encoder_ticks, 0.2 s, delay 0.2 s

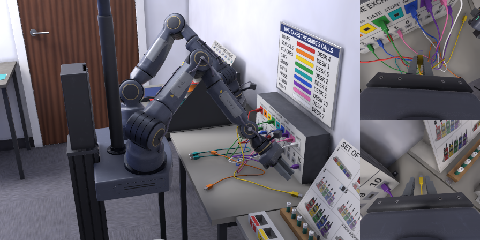R joints -43 74 -62 106 19 -6 43, 576 -284 90, 57 -47 -67, -66 -75 -3, 28. L joints -9 41 21 102 -55 35 35, 514 3 177, 35 -21 -91, -50 -87 0, 14. Torso joints 531. Base. Camera -91 -1559 938, 18 90 -40, 98 -21 -3
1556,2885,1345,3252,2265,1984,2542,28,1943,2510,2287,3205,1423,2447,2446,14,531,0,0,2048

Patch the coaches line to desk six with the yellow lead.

1636,2986,1386,3180,2297,1934,2563,28,1943,2509,2287,3206,1423,2447,2445,0,531,0,0,2048
